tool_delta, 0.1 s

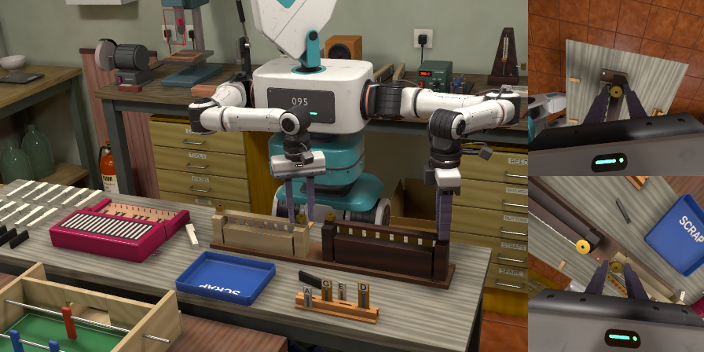R 35 786 1477, 0 100 0, -100 0 -10, 38. L 357 768 1331, 0 100 0, -10 0 -100, 38. Base. Camera 906, -3 41 91, 100 8 0

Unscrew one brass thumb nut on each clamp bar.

R500500500500500555500 L500500500500500555500 B500500500
